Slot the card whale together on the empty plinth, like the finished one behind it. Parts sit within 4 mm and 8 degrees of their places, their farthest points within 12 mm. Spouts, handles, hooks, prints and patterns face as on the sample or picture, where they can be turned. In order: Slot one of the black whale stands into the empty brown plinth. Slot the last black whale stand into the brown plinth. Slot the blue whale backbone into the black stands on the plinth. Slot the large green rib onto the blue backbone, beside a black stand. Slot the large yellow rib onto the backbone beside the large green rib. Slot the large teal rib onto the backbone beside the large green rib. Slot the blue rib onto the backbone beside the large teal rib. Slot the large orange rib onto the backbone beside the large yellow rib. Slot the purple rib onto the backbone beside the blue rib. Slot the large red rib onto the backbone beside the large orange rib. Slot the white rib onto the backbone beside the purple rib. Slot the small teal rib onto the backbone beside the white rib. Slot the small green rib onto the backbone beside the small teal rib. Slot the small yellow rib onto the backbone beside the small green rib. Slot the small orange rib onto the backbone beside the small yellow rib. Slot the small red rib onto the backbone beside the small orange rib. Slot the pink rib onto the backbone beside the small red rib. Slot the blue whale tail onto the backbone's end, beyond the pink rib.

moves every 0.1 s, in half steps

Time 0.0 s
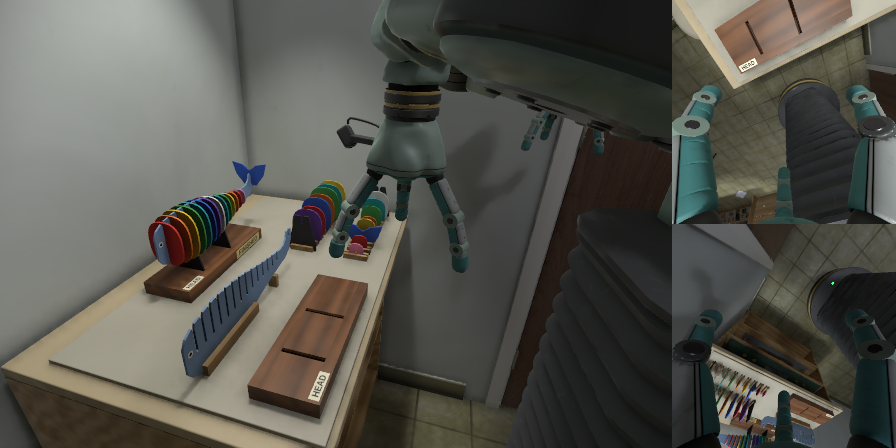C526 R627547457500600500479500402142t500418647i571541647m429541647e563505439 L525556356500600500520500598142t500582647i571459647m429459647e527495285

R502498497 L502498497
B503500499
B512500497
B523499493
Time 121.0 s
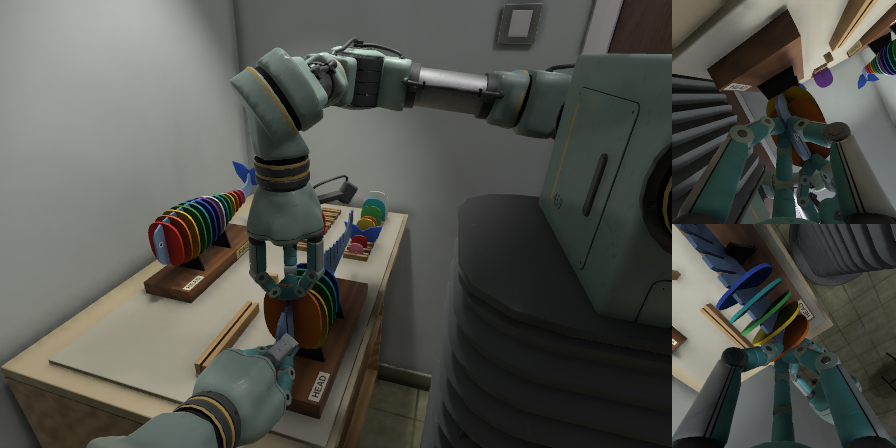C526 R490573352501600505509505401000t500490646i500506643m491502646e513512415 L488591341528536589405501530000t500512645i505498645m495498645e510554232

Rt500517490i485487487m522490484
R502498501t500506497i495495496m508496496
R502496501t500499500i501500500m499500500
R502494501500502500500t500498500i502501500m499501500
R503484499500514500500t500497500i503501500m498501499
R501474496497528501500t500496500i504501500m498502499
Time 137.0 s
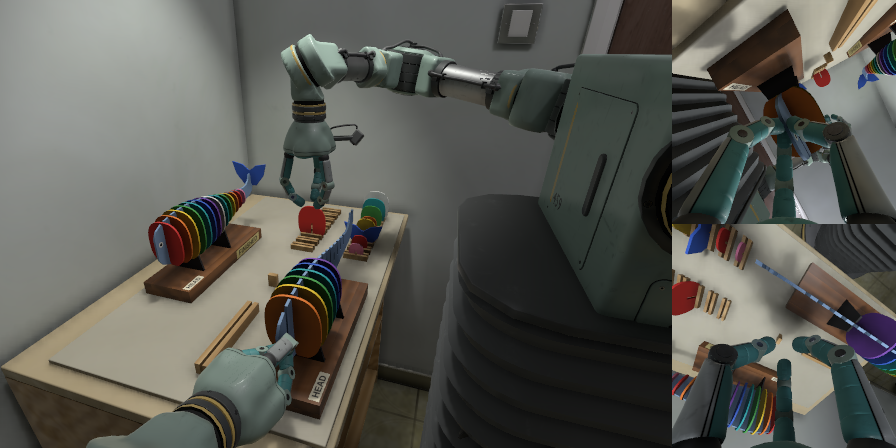C526 R492568421500600499472499404023t500480646i517510647m483510646e544512467 L488591342528536589405501530000t500512645i505497645m495498645e510554232

R490552640
R491552641
R493554640502502501500
R493554640
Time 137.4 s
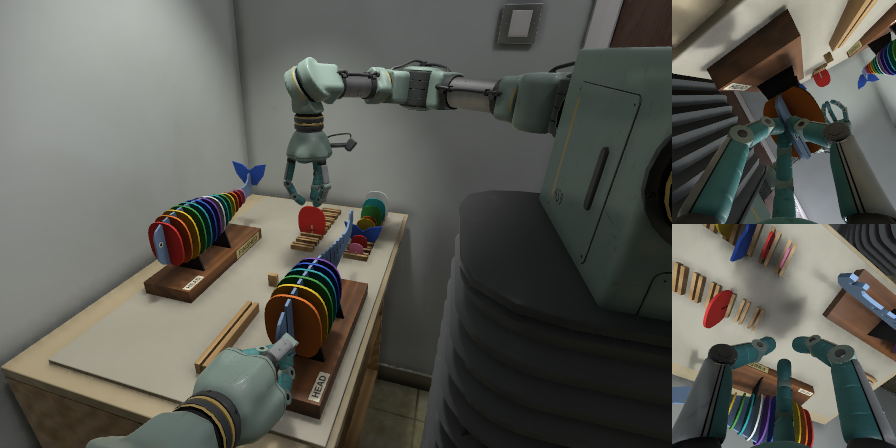C526 R491577443500600499471500404023t500480646i517510647m483510646e553521474 L488591342528536589405501530000t500512645i505497645m495498645e510554232

R492554637
R491554634
R492554620
R495552600
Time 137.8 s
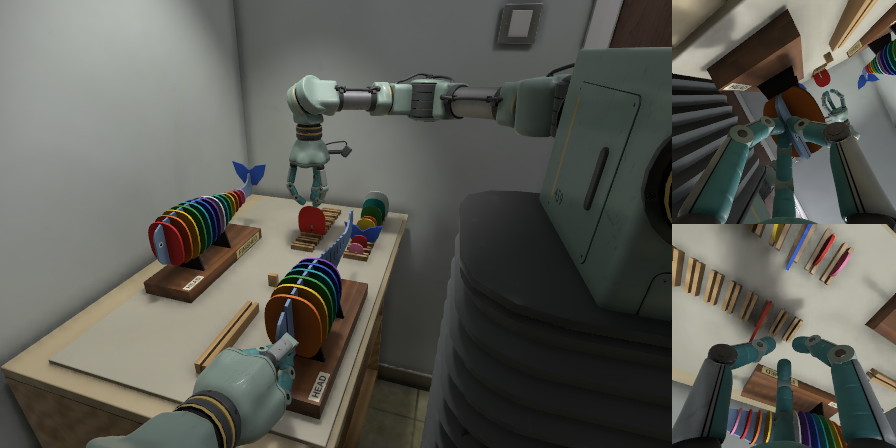C526 R489586464500600499471499404023t500480646i517510647m483510646e559528477 L488591342528536589405501530000t500511645i505497645m495498645e510554232

R498550571
R500544543
R500534522
R500522507
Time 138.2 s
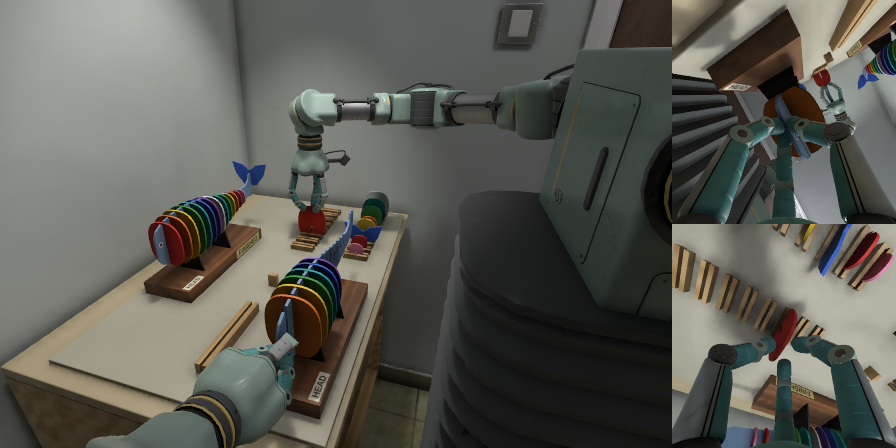C526 R488594472500600500471500404023t500480646i517510647m483510646e559532477 L488591342528536589405501530000t500511645i505497645m495498645e510554232

R502510501
hold
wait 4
R501496498
R502496497
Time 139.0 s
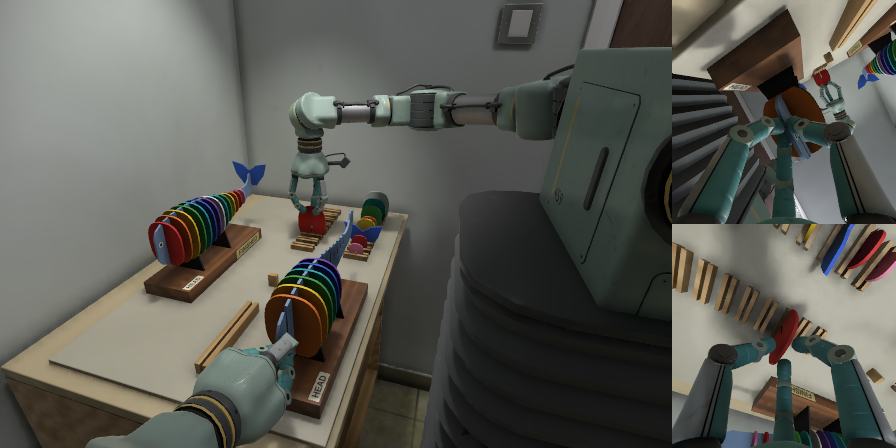C526 R488595472500600500471500404023t500480646i517510647m483510646e560533476 L488591342528536589405501530000t500511645i505497645m495498645e510554232

hold
hold
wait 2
Rt500504500i496497500m503498500
hold
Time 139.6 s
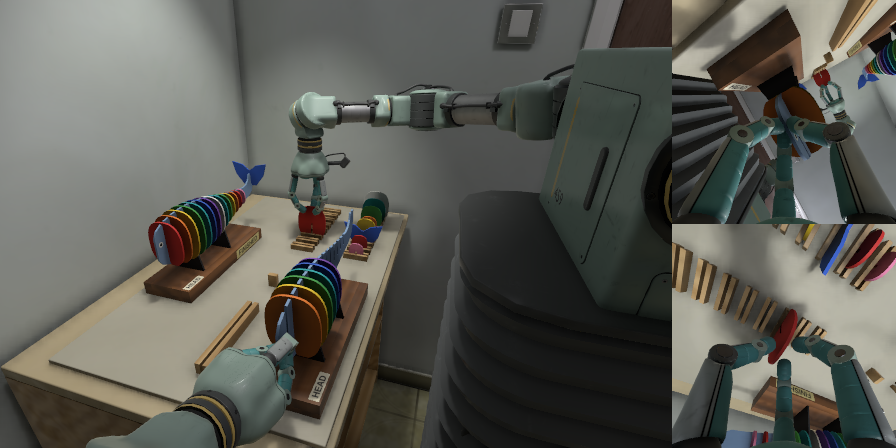C526 R488595472500600500471500404022t500481646i516510647m484510646e559533476 L488591342528536589405501530000t500512645i505497645m495498645e510554232

Rt500504501i496497500
Rt500504501i495497500m503498501
Rt500505500i495497500m503498501
Rt500506500i495497500m504498501
